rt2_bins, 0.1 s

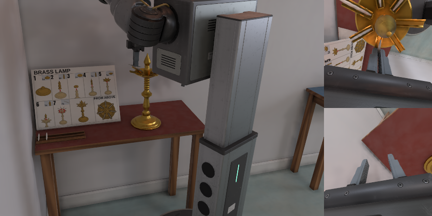R 466 -361 866, 31 -8 -95, -61 75 -26, 46. L 469 -16 1032, 1 2 -100, -92 38 0, 5. Base. Camera -706 910 1496, 66 -62 -42, -67 -74 4

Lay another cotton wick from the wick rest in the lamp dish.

0 128 128 128 128 128 128 147 128 128 124 128 128 128 255 128 128 128
